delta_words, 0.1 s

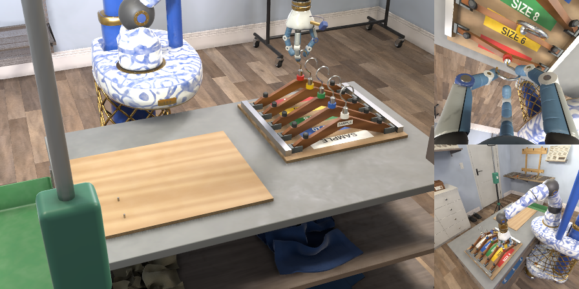R 247 746 1834, 0 100 0, -97 0 -25, 34, tips 0 -23 146, 26 10 148, -21 12 147. Base. Camera 921, -1 51 86, 100 2 0

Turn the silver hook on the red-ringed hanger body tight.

R right 1 away 2 cw 9 close 15t500498501i490502498m500500500 B500500500
